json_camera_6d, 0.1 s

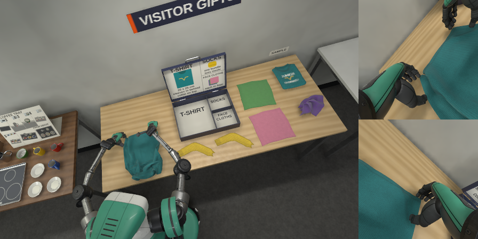R -205 87 1633, 15 47 87, -27 -83 49, 52, tips 15 13 125, 21 80 125, 4 80 125, -12 81 122, -28 83 109. L -441 171 1628, 17 45 88, -14 89 -43, 52, tips 15 -13 124, 21 -80 125, 4 -80 125, -12 -81 122, -28 -83 109. Base. Camera 2270, -16 -46 -87
{"right": {"position": [-0.205, 0.087, 1.633], "rotation": [-0.949, 0.314, 0.000, -0.274, -0.827, 0.491], "gripper": 0.052, "thumb": [0.015, 0.013, 0.125], "index": [0.021, 0.080, 0.125], "middle": [0.004, 0.080, 0.125], "ring": [-0.012, 0.081, 0.122], "little": [-0.028, 0.083, 0.109]}, "left": {"position": [-0.441, 0.171, 1.628], "rotation": [0.977, 0.050, -0.210, -0.138, 0.891, -0.432], "gripper": 0.052, "thumb": [0.015, -0.013, 0.124], "index": [0.021, -0.080, 0.125], "middle": [0.004, -0.080, 0.125], "ring": [-0.012, -0.081, 0.122], "little": [-0.028, -0.083, 0.109]}, "base": [0.000, 0.000, 0.000]}

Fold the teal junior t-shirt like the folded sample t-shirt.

{"right": {"position": [-0.203, 0.091, 1.642], "rotation": [-0.949, 0.314, 0.000, -0.274, -0.829, 0.488], "gripper": 0.052, "thumb": [0.015, 0.013, 0.125], "index": [0.021, 0.080, 0.126], "middle": [0.004, 0.081, 0.125], "ring": [-0.012, 0.081, 0.122], "little": [-0.028, 0.082, 0.109]}, "left": {"position": [-0.439, 0.175, 1.636], "rotation": [0.977, 0.050, -0.209, -0.137, 0.893, -0.429], "gripper": 0.052, "thumb": [0.015, -0.013, 0.124], "index": [0.021, -0.080, 0.125], "middle": [0.004, -0.080, 0.125], "ring": [-0.012, -0.081, 0.122], "little": [-0.028, -0.083, 0.109]}, "base": [0.000, 0.000, 0.000]}
